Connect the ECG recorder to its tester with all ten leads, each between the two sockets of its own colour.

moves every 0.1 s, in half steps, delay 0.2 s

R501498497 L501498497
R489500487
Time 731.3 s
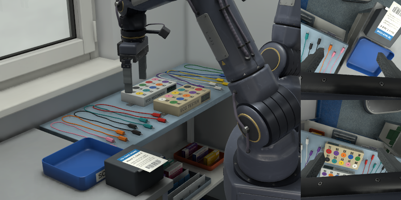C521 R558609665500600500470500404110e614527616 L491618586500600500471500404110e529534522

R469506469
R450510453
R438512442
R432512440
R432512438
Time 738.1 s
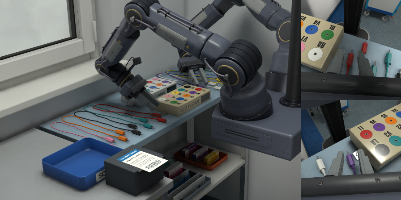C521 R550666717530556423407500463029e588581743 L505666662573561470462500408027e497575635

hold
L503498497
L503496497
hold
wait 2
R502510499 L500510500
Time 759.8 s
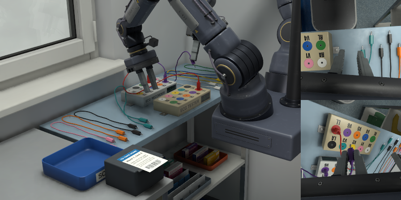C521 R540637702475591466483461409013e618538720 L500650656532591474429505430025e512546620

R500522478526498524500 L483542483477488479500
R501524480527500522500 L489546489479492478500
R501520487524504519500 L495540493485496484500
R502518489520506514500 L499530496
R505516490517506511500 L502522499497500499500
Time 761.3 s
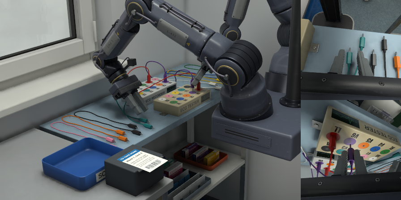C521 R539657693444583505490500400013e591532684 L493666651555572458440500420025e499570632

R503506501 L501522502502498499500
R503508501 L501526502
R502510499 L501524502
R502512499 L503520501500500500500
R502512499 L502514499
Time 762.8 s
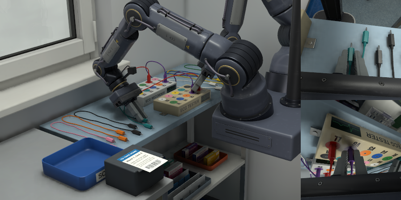C521 R539662694444583506490500401013e583537683 L493673651556572459440501420013e497575634

hold
R502502499
hold
hold
hold
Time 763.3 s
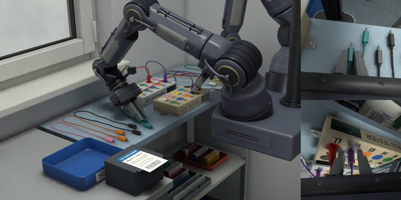C521 R539663694444583506490500401025e583537684 L493673651556572459440501420013e497575634

hold
R510474498499498496500 L502466499504500505500
R516450498494496489500 L503434501508500510500
R522444496488496479500 L504418505513504518500
R522448502485498471500 L504420509518506525500
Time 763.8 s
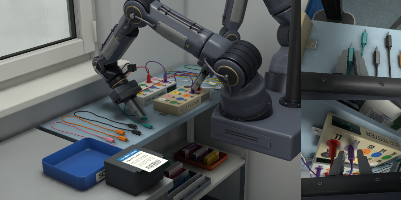C521 R541658693448585503491498400025e592532687 L493667651554575461440501420013e499568631

R522454513485500467500 L505426518521508528500
R524460519487502464500 L505436524523512528500
R527470520487504464500 L503446531523514528500
R527480520488506464500 L502454538523516526500
R529486525490510463500 L502460546524518523500
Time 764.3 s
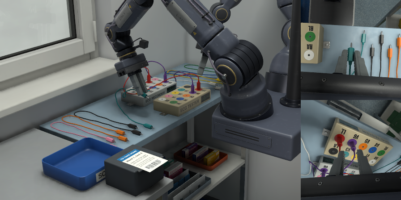C521 R546647696471596493489489401025e612530705 L494650656532591472434500425013e510549622

R530490529490510463500 L504466550524518523500
R532496535493510464500 L503470554526518522500
R532500539495512464500 L505474558525518521500
R530504540495512464500 L503480559524520519500
R530508540495510464500 L504484561526520518500
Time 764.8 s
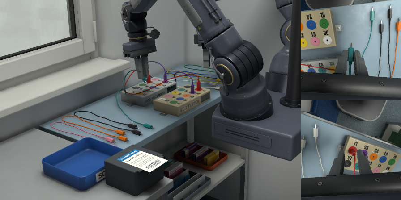C521 R554644706507599484474487404025e608534710 L494639671506600493421500438013e521538616

R530512540497510465500 L504486561528520517500
R530512540497510465500 L504488561528520517500
R529516536495508464500 L503494559530520517500
R526520535492508462500 L503496559532518516500
R522524530492506462500 L501502553531518514500
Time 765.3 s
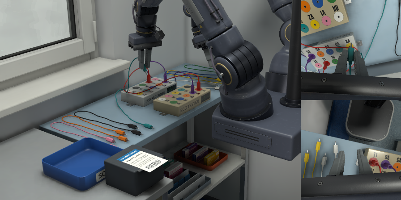C521 R562647717537590478462493408025e596541715 L495636688491598519411500454013e523536615

R518526525490504463500 L502506546531518514500
R513530518491504465500 L502514538533516513500
R512536515489504466500 L502520533535514513500
R509542507487502466500 L503530525534512511500
R506544504487500471500 L502538516534510511500
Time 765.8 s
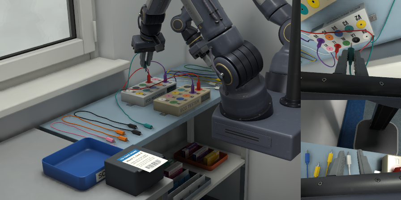C521 R566655723564570468456499410025e579558722 L495640700484586548405500469013e522538615

R503544501492500479500 L504548509533506509500
R503542501496500491500 L504556505528504506500
R502524499 L503554501517500504500
R502508499500500500500 L501548497505500502500
R501500497500500500500 L502526499
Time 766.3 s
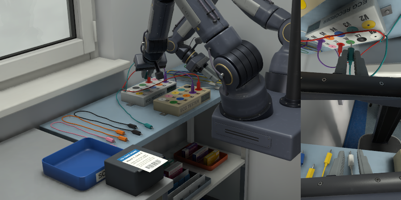C521 R567666724574556463456500410025e570573725 L495653703482570569404501474013e517544625

hold
hold
R500498500
hold
R502500499
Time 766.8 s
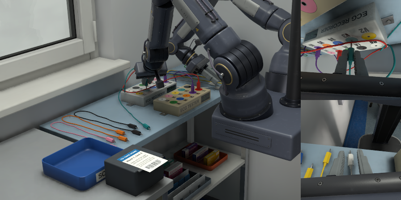C521 R567666724574556463456500410025e570573725 L495657703481570569403500474013e516546627

R503508501500498500500 L500502500
R503518503 L501506502501500502500
R501524502500498500500 L501508502
R503524501 L502508499
R502520499 L501510497
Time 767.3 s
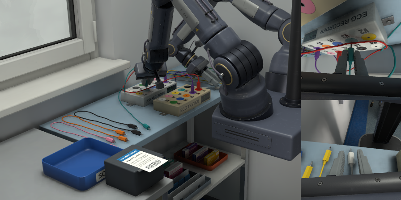C521 R567669725575556464457500410025e570575726 L495658703481570569403499474013e516546628

R502514499 L501510497
R499508498 L501510497
hold
hold
R502498499
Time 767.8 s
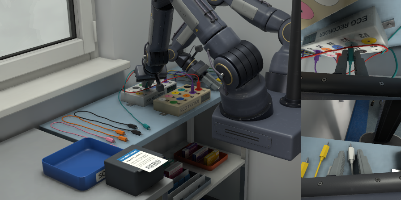C521 R567673725575556464457500410025e568579726 L495660703481569569403499474013e516548630

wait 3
R502498499
hold
hold
R502498499500500500475 L501510497497498499500
L501518497
L501524497496500500500
R500500500 L502530495
L502532495495500498500
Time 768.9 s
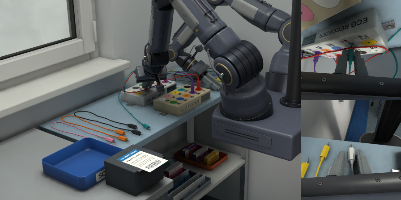C521 R567673725575556464457500410014e568579726 L495661703480569569404499473013e516549632

L502528495
hold
L500528496490500497512
L501518497493500498500
L502510499496500500500e506502511
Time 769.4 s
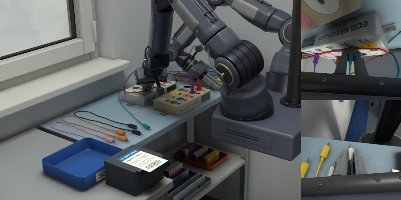C521 R567673725575556464457500410013e568579726 L495662703480568570404499474013e515550632

L502508499e506500511
Le503502507
L499500498
L499500498
hold
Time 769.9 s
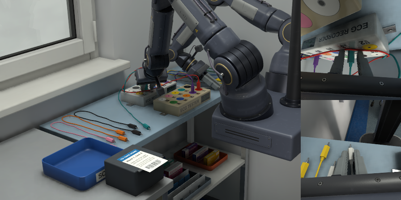C521 R567673725575555464457500410013e568579726 L495663703481570569403499474025e516550633

hold
R501468497505500507500 L503476490495500498500
R499434498507500512500 L506450481488498496500
R493416494511498524500 L507440474479498495500
R486416492514496531500 L508448469471496492500
R471424492515496533500 L504458466466494489500
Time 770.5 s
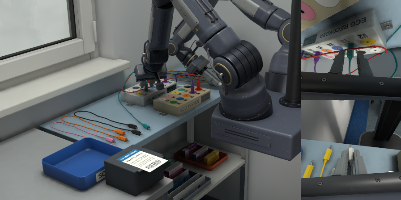C521 R567664725571562466457500410013e574565724 L496656700482575564404499473025e519543625

R457434488515496533500 L504466464466492489500
R440446484515494533500 L504472460466490489500
R426452481515492535500 L504476454465488487500
R412458476513490536500 L504482449465488487500
R400464474513490536500 L502488444467486487500
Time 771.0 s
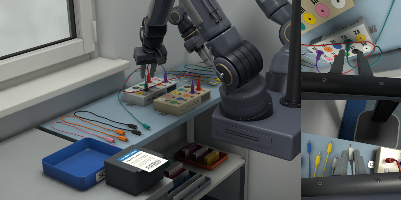C521 R555646722549585480462500408013e586546715 L497646691486592537406500467025e522537615

R394472474513492534500 L503494441467486487500
R389478472511492534500 L502496437469484486500
R389484473511490534500 L501500435471484485500
R387484472511490534500 L502502433470484483500
R385490473509490535500 L502504433470484482500
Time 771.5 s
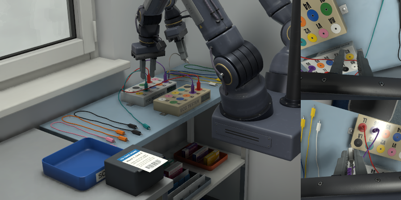C521 R527638715520598494470500405013e583544707 L497644676496600507411500454025e522537614

R387494472509490535500 L502506433470484482500
R394500474508490538500 L501508435471484481500
R401504476509492540500 L502510437471484481500
R413512479509492540500 L503512439471484481500
R429522482508492538500 L502514444473484478500
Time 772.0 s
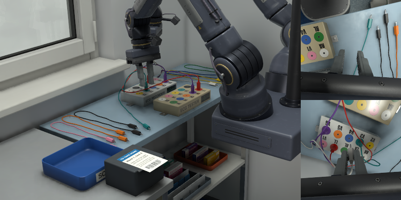C521 R497636708488599502479500402013e575548702 L497646658514597481419500441025e518540616

R448530488506494538500 L501516451474486478500
R462540489507496540500 L502518454474486478500
R480552493506498534500 L502520461474488478500
R492560497504498528500 L502524465476490475500
R499560498503498518500 L501530474475490473500
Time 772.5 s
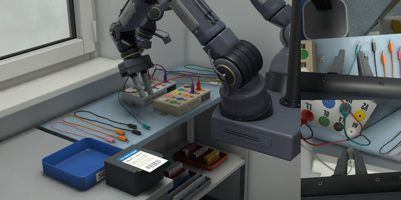C521 R481643704457590507484500401013e573549700 L497650645535586463427500431025e512546620

R502552499 L501532480476492475500
R502530499 L503536486476494475500
L503538492479496478500
L503540497485498484500
L502538499493500492500
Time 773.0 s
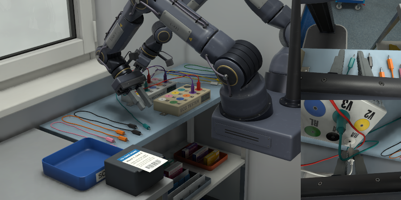C521 R479656703445583508485500401013e568552696 L497659638559562448433500425025e499567631

R504500499 L502524499
L502506499
hold
R503498501
hold
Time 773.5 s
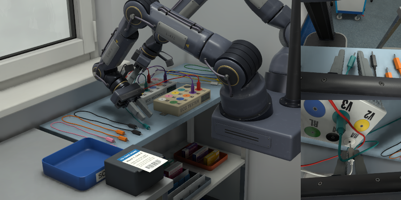C521 R479656703445583508485500401013e568552695 L497666638562556445434500425025e497574633

R503502501 L500498500500506500500
R503506501 L498500501500510500500
R503508501 L498500501500514500500
R503508501 L499498498500518500500
R503508501 L500500500500522500500
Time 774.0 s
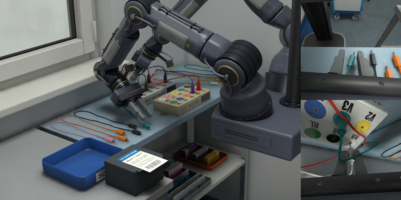C521 R479658703445583508485500401013e567553696 L496666638558556441429500430025e498574635

R502510499 L500502500501524502500
R503516501499502498500 L500502500501524502500
R504522500 L499506498500520500500
R504528500500500496500 L500518500500514500500
R506534500 L500528500
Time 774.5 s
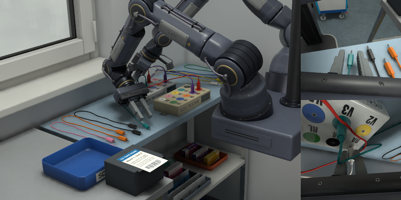C521 R479660703445583508484499401013e566554696 L496667638546556431417500444025e500573638

R506536500 L498528501
R506532500 L500522500
L500510500
R506526500499500492512 L500502500500500500475
R506514500498500494500
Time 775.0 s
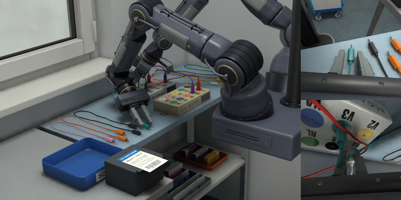C521 R479662703444583509485500401013e564556695 L496673638543556429415500448025e500578641

R504504500499500498500
R504502500
hold
hold
hold
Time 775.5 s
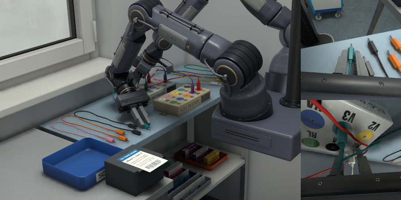C521 R479663704445583508485500401026e565556695 L495673638543556429415500448013e500578641

R502496499
hold
hold
hold
R510472498500500496500 L502468499503500503500
R519448499498502488500 L504436500509500507500
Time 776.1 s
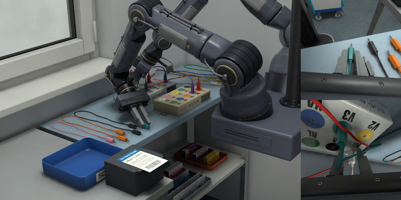C521 R479663704445583508485500401026e565556695 L495673638543556429415500448013e500578641

R530438499496502478500 L506418504519502512500
R536448504494502468500 L510420509527506515500
R543454512493502464500 L513426518530508517500
R553462516493504464500 L517436528530508517500
R566472522493506464500 L520446537532510516500
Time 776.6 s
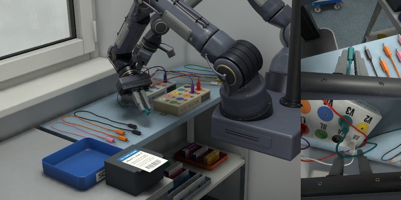C521 R485651704459591507483500401026e571550700 L496658639536569437413500450013e506559632

R577480529493506464500 L525454544532512516500
R586488536492508462500 L531460554531514514500
R595492541492508462500 L536464561530514512500
R602496545493508464500 L538470567530516512500
R607498545491508465500 L538474571532516511500
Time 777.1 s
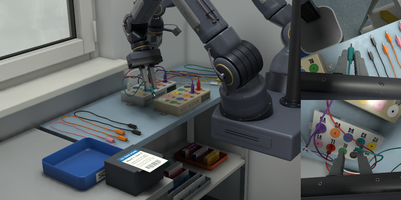C521 R505644712495600500477499403026e577548707 L503643652517590460408500461013e520540619

R610502548491508465500 L542478578532516511500
R611506550491508465500 L543482580531516509500
R620508557491508460500 L543484580533516509500
R619510555490508461500 L546486581534518506500
R628516561492506456500 L544492575533516507500
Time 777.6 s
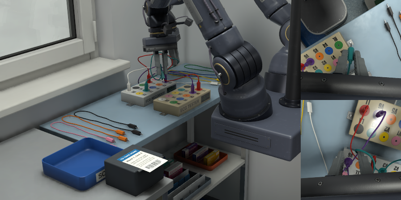C521 R530645723523597490469498405029e583548714 L513637672504599486403500475013e527535616

R639518567492504452500 L545496573533516507500
R499494498502498506500 L497496475487494499500 B500500500
hold
L492496469
L500502496498500501500
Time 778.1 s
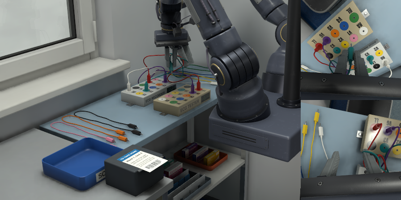C521 R531646723524595479461490408034e584549717 L516636679501600497402500480013e528534615

hold
hold
R536498516504492488505
L504498500
hold
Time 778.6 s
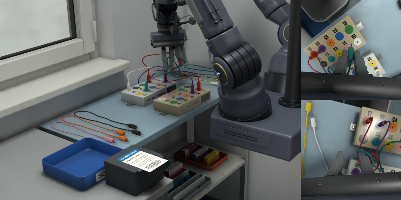C521 R532647723525595481463491407030e583549716 L516636678501600496402500480013e528534615

R532500516
R516502509
R498502501
R485498495
R474492488
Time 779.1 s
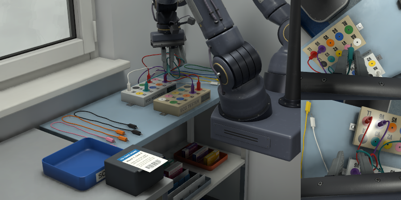C521 R530647722527594482464492407028e581551716 L516636678501600496402500480013e528534615

R472478487503498497500
R472464487
R481460490
R492462495
R497474497
